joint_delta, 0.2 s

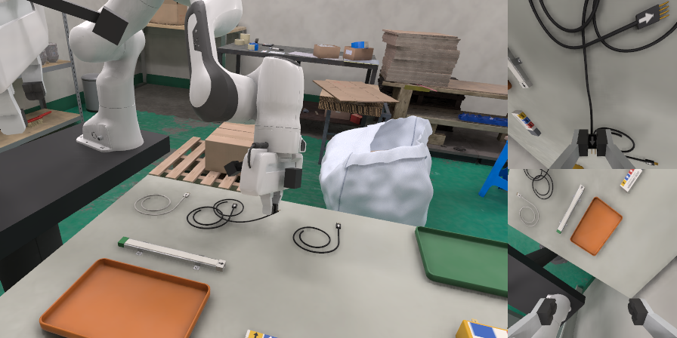R joints 80 -40 -61 129 -32 72 -184, 522 -282 314, 3 8 -100, 64 -77 -4, 80. L joints 0 44 28 99 -4 27 13, 698 35 54, 11 -35 -93, 19 93 -32, 9. Camera 842 -511 420, -29 85 -45, 93 35 6

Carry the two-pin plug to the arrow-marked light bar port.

L517512498480421490382491
